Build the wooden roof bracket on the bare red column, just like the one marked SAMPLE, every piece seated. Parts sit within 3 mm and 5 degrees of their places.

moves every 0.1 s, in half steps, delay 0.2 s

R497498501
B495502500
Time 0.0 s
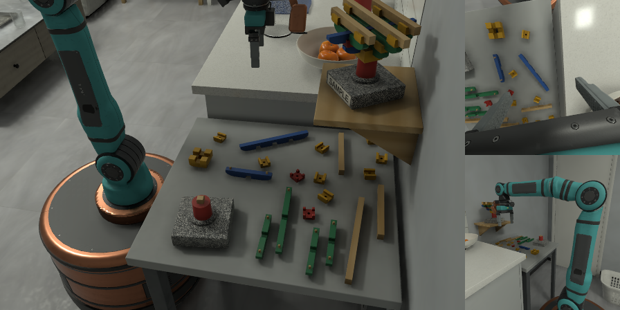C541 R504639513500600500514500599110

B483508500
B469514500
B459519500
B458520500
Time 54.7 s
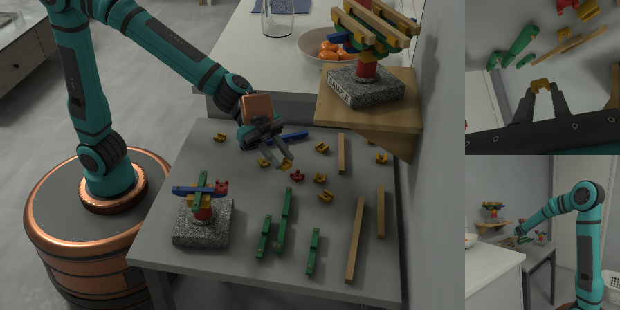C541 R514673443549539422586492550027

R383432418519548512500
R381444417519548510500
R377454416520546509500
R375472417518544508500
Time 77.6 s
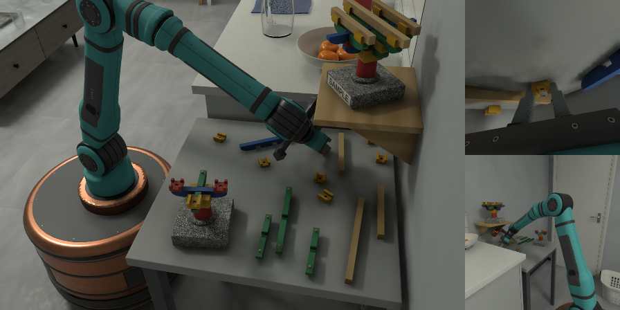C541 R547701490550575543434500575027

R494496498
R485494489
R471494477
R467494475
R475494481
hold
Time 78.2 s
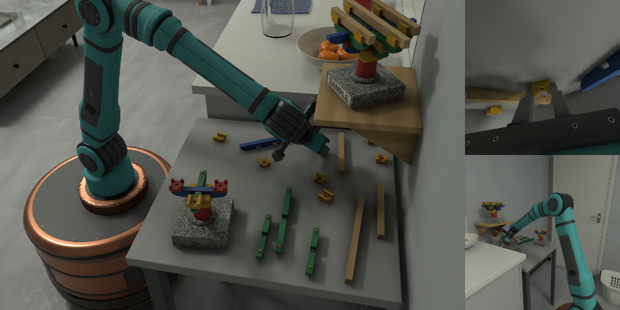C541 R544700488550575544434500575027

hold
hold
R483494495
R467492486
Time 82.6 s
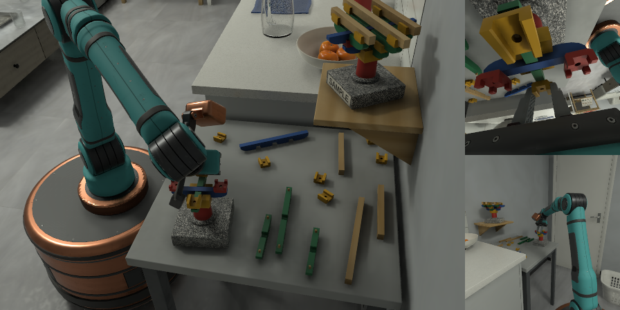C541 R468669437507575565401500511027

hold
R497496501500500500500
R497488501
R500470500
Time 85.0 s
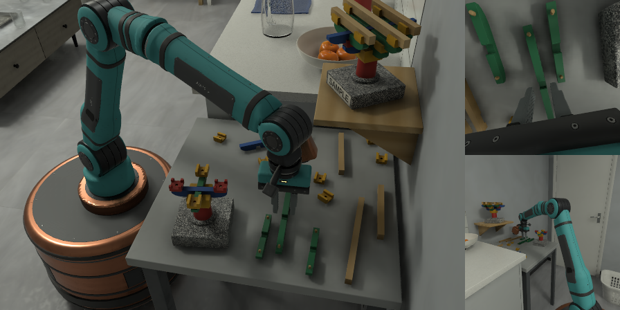C541 R514693423500600500402500521028

R500532504
R500544504
R498542504
R499532502
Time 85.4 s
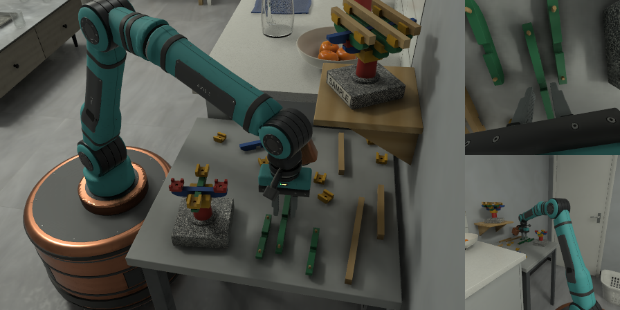C541 R514697424500600500402500521028

R499522502
hold
R499502502
hold
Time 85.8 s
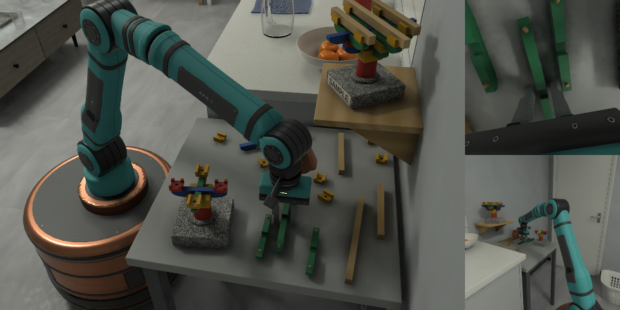C541 R514702424500600500402500521028

R499498502500502500472
hold
hold
hold
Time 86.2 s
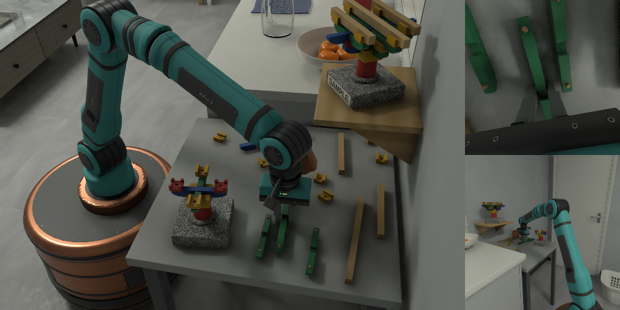C541 R514703424500600500402500521013

R497494501
R497484501
R497472503
R498458504
R498452504
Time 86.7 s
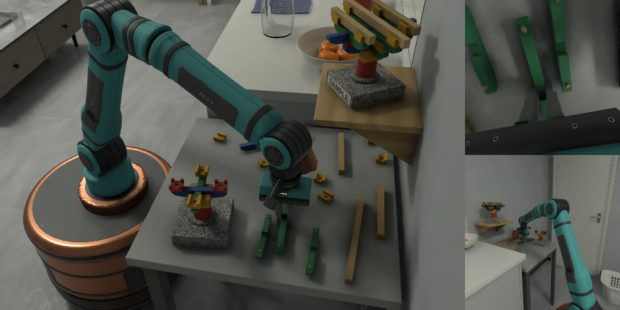C541 R514701424500600500402500522013

R499462502
hold
hold
hold
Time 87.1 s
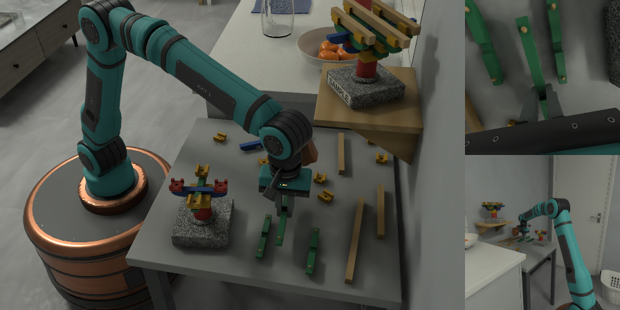C541 R514695424500600500402500522013

hold
R490480502
R480464502498498499500
R461438501499496497500
R442420499
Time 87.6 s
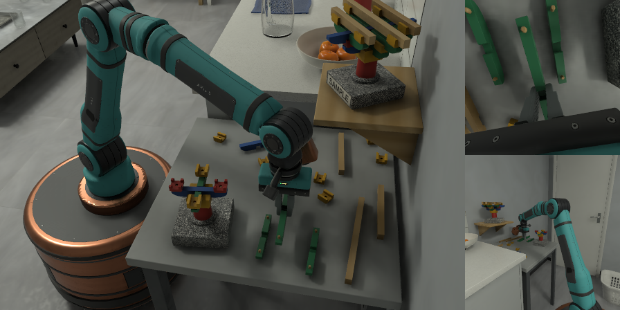C541 R514694424500600500402500522013

R426402499500494500500
R416394497500494500500
R412392498500492500500
R408394498
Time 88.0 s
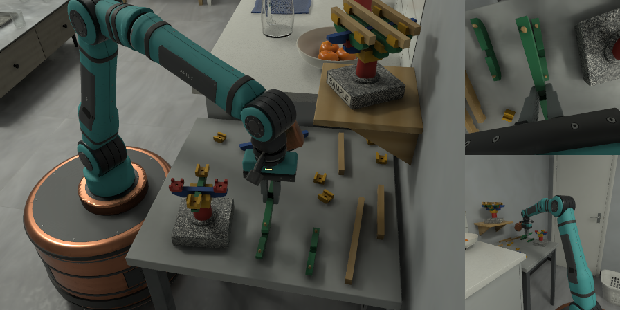C541 R503680423501600500402501518013

R400406499499494502500
R393418501499494502500
R384442501499494502500
R384460503502494501500
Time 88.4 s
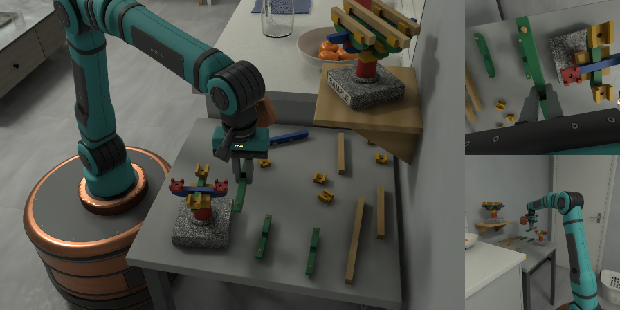C541 R490666423501600500401501515013

R394480503
R414496503499496502500
R442510504499498502500
R466518503
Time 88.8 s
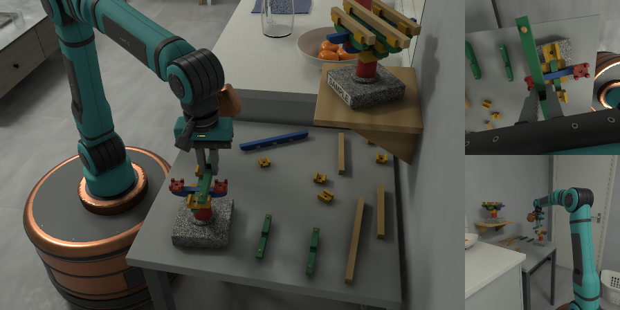C541 R470660423501600500401501512013

R486514503
R495508502
hold
hold
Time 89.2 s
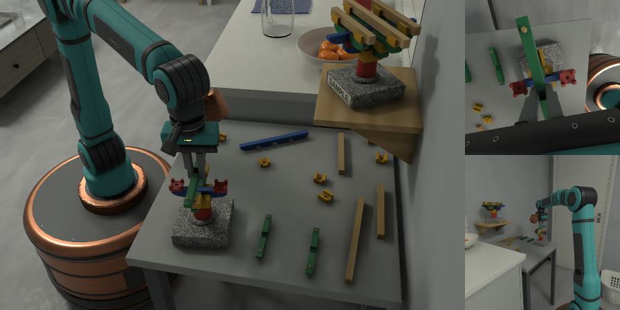C541 R466663423500600500401500511013

hold
R498510504
R498520504
R498526504
R499522502
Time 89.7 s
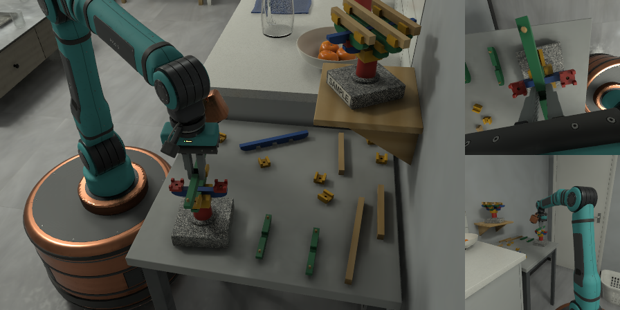C541 R466664424500600500401500511013

R499518502
R499512502
R498508504
R497504503
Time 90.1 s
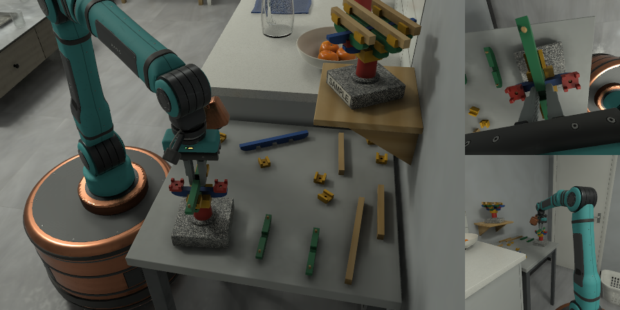C541 R466668424500600500401500511013

hold
hold
hold
hold
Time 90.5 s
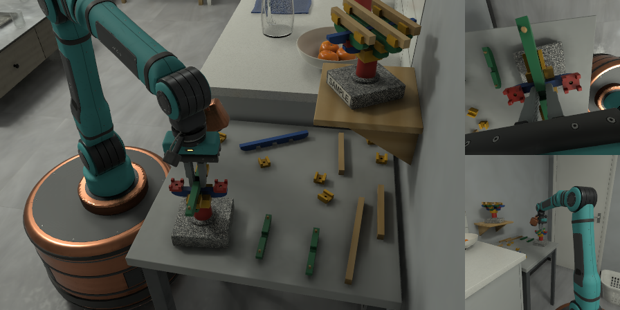C541 R466669424500600500401500511013

R499498502500500500510
hold
hold
R499486502
R497472501
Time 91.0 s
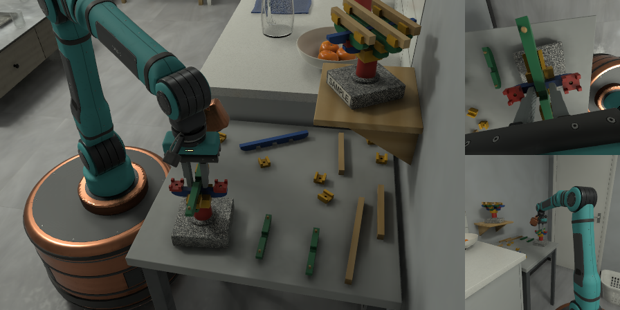C541 R466669424500600500401500511023

R500458500
R505452498
R524460489500502500500
R548472475500504500500
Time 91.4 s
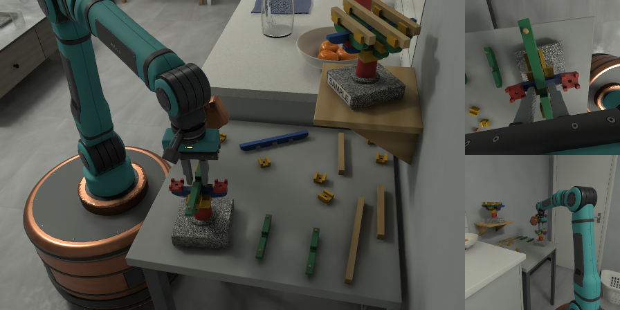C541 R466666424500600500401500511023

R576492458500506500500
R596512447500506500500
R607530441500508500500
R610542440498508499504
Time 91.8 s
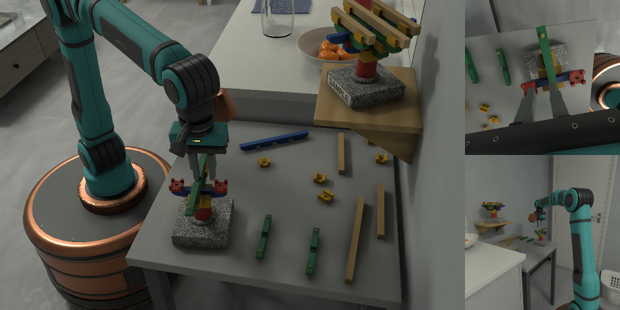C541 R473661420500600500401500513023

R609550442498508499500
R608556446498508499500
R609560448498508499500
R611564449499508497500
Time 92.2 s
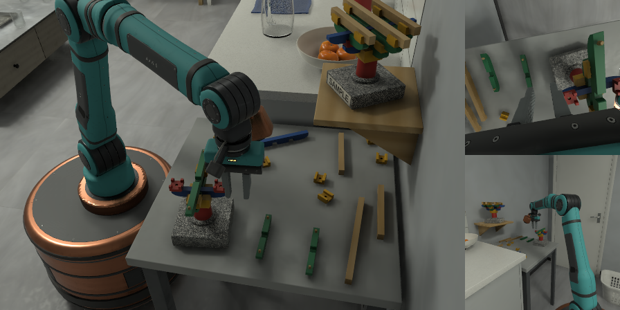C541 R490667410500600500402500517027

R609566448499508497500
R604568449499508497500
R596568454500508500500
R584564462500506500500
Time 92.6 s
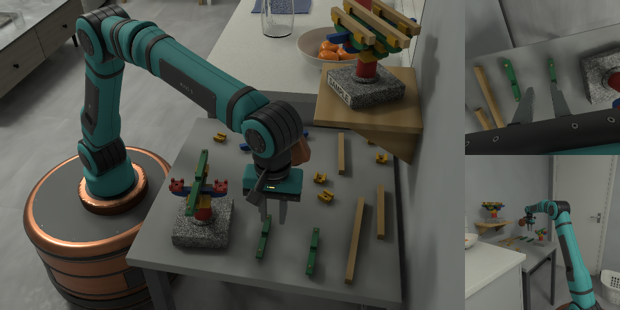C541 R508678401500600500402500522027

R563556470498506499500
R540546482
R519530491
R507516499
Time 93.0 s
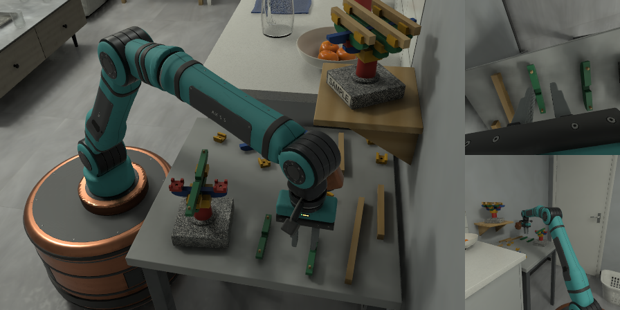C541 R523689393499600500403499526027

hold
hold
hold
R499500502
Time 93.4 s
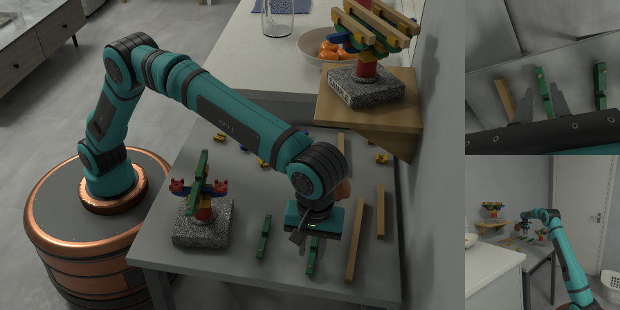C541 R525693392500600500404500527027

R499514502
R499530502
R499540502
R499540502
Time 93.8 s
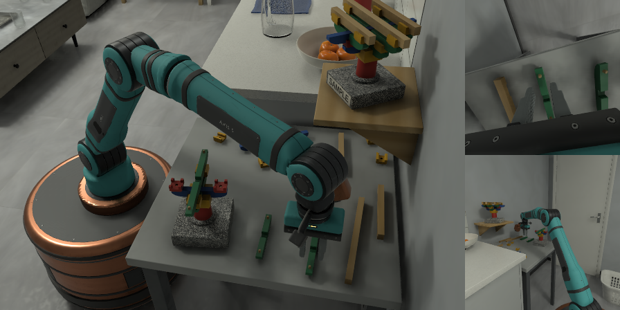C541 R525695392500600499404500527027

R498532504
R498522504
hold
hold
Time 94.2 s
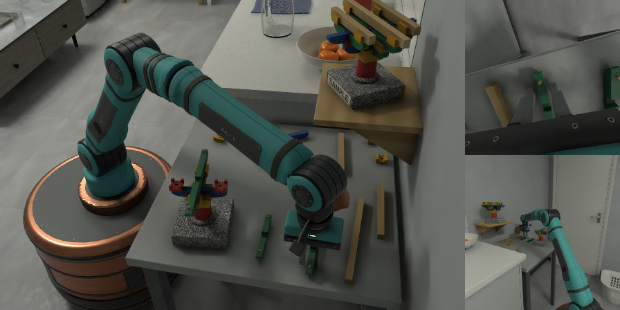C541 R525702392500600500404500527027

hold
R499498502500500500473
hold
hold
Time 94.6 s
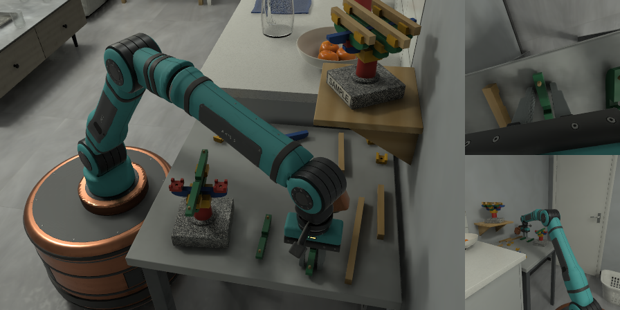C541 R525702392500600499404500527015

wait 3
R499484502
R499472502
R499456502
R497448503
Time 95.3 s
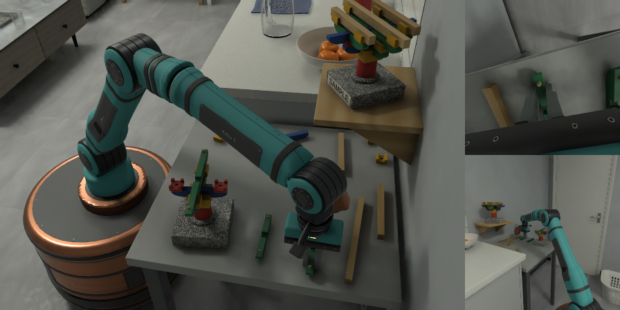C541 R526702392500600500404500527013

R489444506
R476442511500498500500
R451434523500496500500
R426424536500492500500
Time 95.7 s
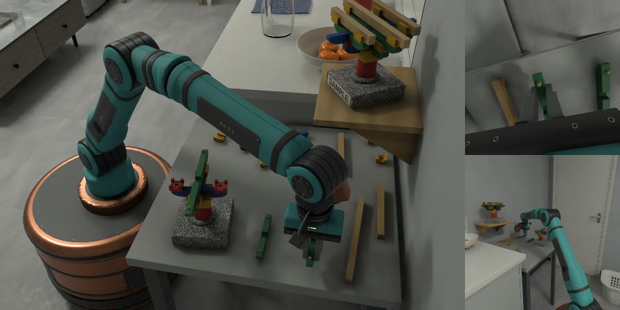C541 R525694393500600500404500527013

R405418545500490500500
R394414551500490500500
R389414553500490500500
R388416555502490501500
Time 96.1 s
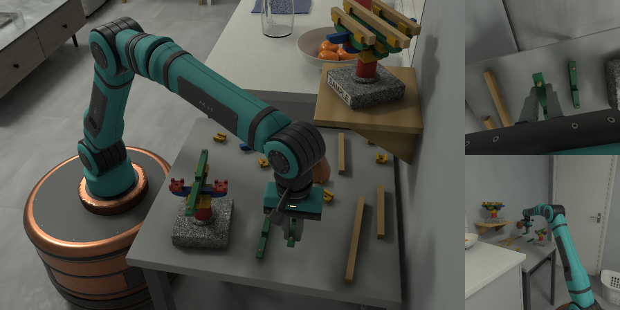C541 R511681399500600499402500522013

R389418553502490501500
R395424549502490501500
R408434544
R426448536499494502500
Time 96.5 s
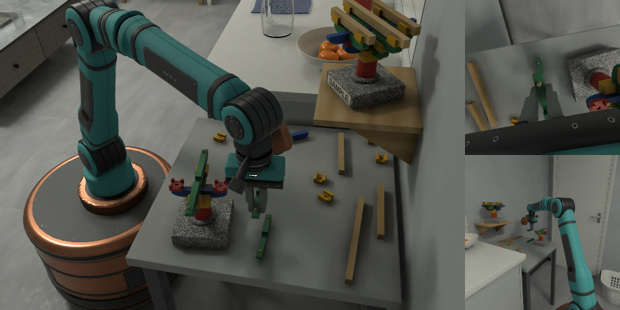C541 R496670406501600500401501517013

R453466524
hold
R491492505
hold
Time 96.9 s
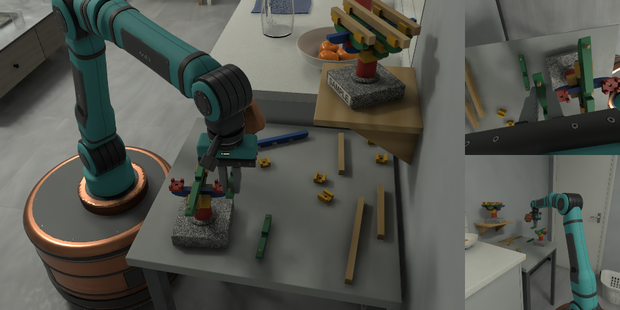C541 R485662412500600500401500514013

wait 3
R497496503
hold
hold
R485488509500498500500
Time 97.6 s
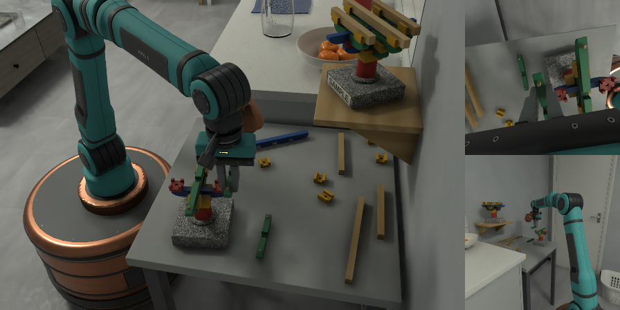C541 R484662412500600500401500514013

R473480512
R462478519501496498500
R462484519501496498500
R472502514500496500500
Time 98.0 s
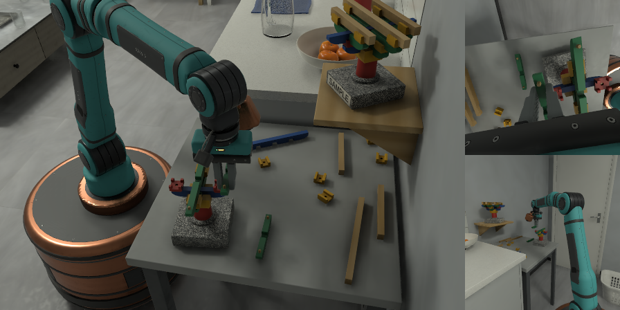C541 R481660413500600500401500512013

R485514509
R494516504
R497510503
hold
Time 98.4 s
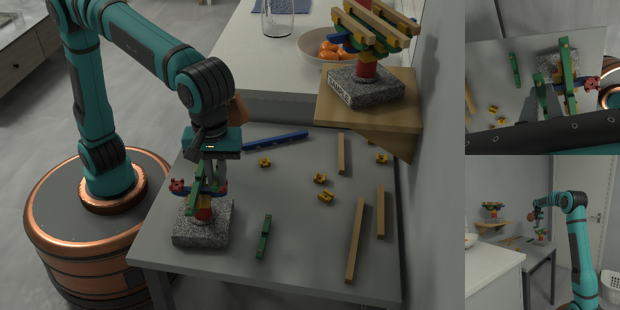C541 R478661415500600500401500511013

hold
hold
hold
R499508502
R501520503
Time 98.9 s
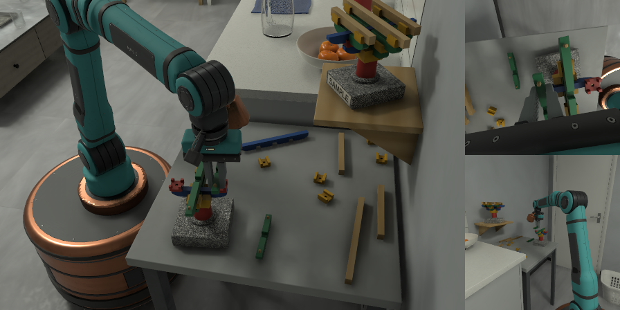C541 R478662415500600500401500511013

R501526503
R501526503
R498520504
R498516504
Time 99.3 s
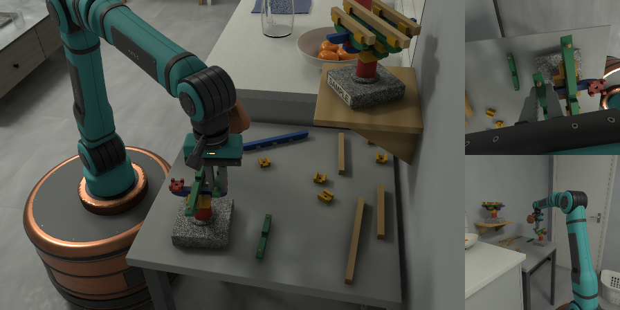C541 R478665415500600500401500511013

R497510501
R499506502
hold
hold
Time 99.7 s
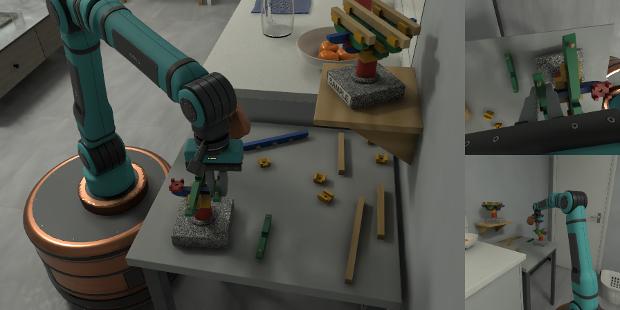C541 R478668415500600500401500511013

hold
R497498501501500498510
hold
hold
hold
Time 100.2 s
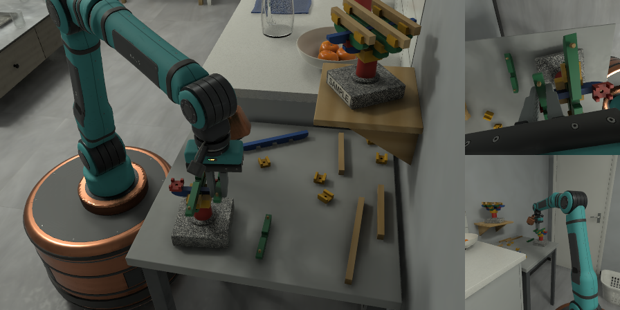C541 R478669415500600500401500511023

R498494504
R498480504
R498466504499500502500
R501454503
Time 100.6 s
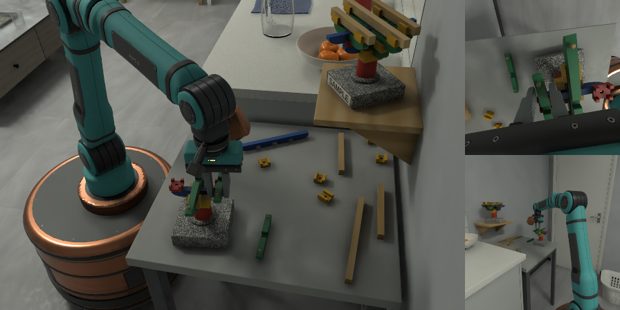C541 R478669415501600500401501511023

R507452505
R525460508500502500500
R544476510500504500500
R561502510500506500500
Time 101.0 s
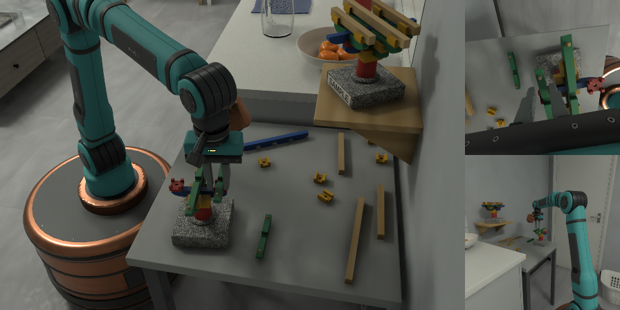C541 R479662415500600500401500511023

R570528508500508500504
R570560508498510499500
R568586509500512500500
R561604510500512500500
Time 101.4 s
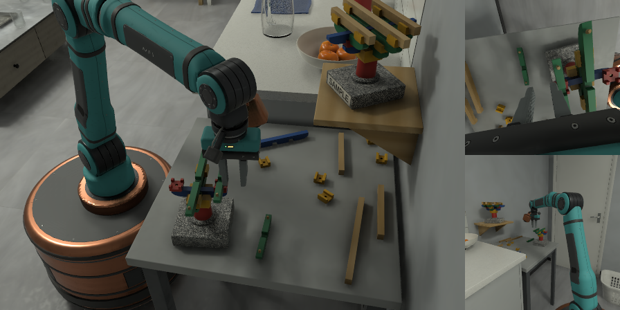C541 R490665416500600500401500515027

R556610511501510498500
R546604509499508497500
R535592508499508497500
R521572507
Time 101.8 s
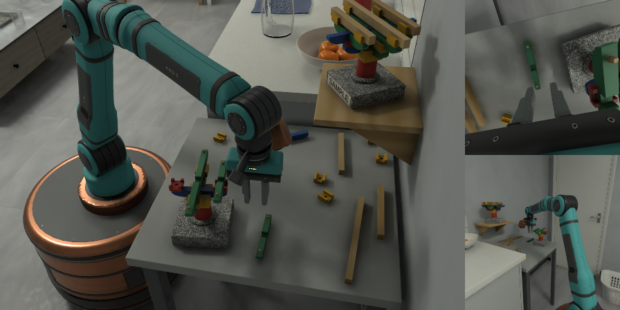C541 R499680418499600500402499521027

R511552505
R503528503
hold
R499502502
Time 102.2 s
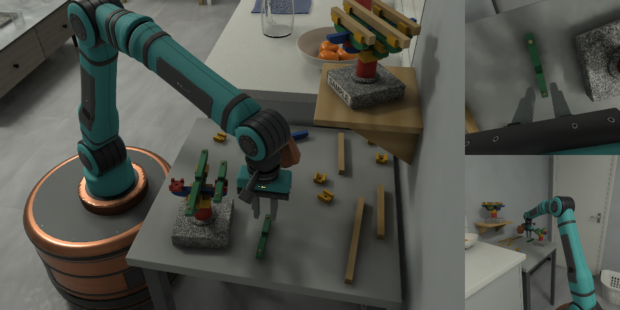C541 R502692418500600500403500524027

hold
hold
hold
R499514502
R501530503
